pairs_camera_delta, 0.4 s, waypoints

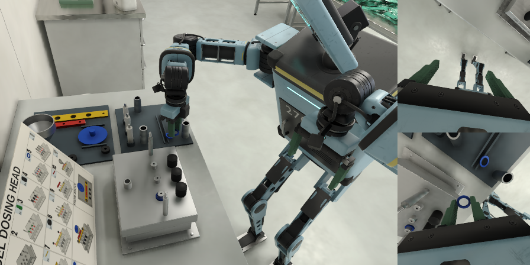R -84 -8 1030, -8 76 65, 44 -56 71, 31. L 265 79 692, -8 75 66, -57 -57 59, 110. Base. Camera 1612, 8 -75 -65

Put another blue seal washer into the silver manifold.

R: position x=-33 y=+91 z=-134 rotation rx=-0.3 ry=+0.0 rz=-0.1 grip=-4 | L: position x=+0 y=+0 z=+0 | base forward=+0 left=+0 turn_left=+0.0
